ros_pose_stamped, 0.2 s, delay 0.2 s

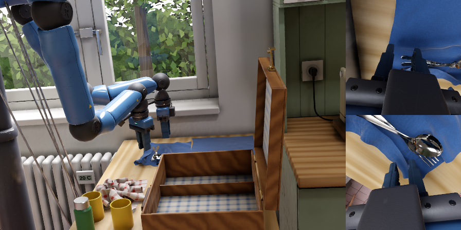R 396 23 59, 5 7 -100, 30 -95 -5, 20. L 532 109 55, 0 0 -100, -54 -84 0, 34. Base. Camera -185 -1514 659, 41 87 -28, 89 -45 -10
right_pose: {position: {x: 0.3963, y: 0.0234, z: 0.0590}, orientation: {x: -0.987, y: -0.153, z: -0.030, w: 0.032}}
right_gripper: {position: 0.0203}
left_pose: {position: {x: 0.5323, y: 0.1086, z: 0.0553}, orientation: {x: 0.959, y: -0.282, z: 0.002, w: 0.000}}
left_gripper: {position: 0.0339}
base: {forward: 0.0000, left: 0.0000, turn_left: 0.000}

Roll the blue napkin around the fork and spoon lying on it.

right_pose: {position: {x: 0.3791, y: 0.0198, z: 0.0576}, orientation: {x: -1.000, y: -0.009, z: -0.015, w: 0.023}}
left_pose: {position: {x: 0.5106, y: 0.1233, z: 0.0530}, orientation: {x: 0.959, y: -0.282, z: 0.001, w: 0.000}}
base: {forward: 0.0000, left: -0.0001, turn_left: 0.000}
